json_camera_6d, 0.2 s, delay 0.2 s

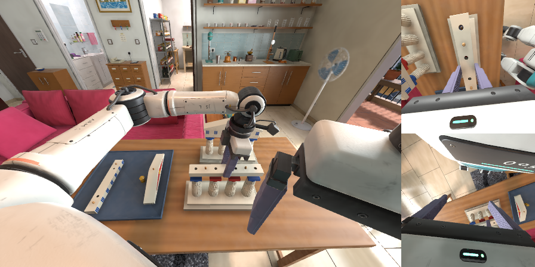R 138 149 167, 0 79 61, -87 -30 39, 128. L 91 126 484, -11 79 61, 0 61 -79, 40. Base. Camera 593, 0 -79 -61
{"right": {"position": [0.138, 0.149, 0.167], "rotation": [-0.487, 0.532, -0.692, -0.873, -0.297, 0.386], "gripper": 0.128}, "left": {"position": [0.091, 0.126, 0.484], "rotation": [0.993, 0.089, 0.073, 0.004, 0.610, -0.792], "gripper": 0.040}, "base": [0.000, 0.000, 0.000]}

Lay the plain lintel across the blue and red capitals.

{"right": {"position": [0.138, 0.149, 0.166], "rotation": [-0.487, 0.532, -0.692, -0.873, -0.297, 0.386], "gripper": 0.128}, "left": {"position": [0.091, 0.131, 0.489], "rotation": [0.993, 0.089, 0.074, 0.004, 0.610, -0.792], "gripper": 0.024}, "base": [0.000, 0.000, 0.000]}
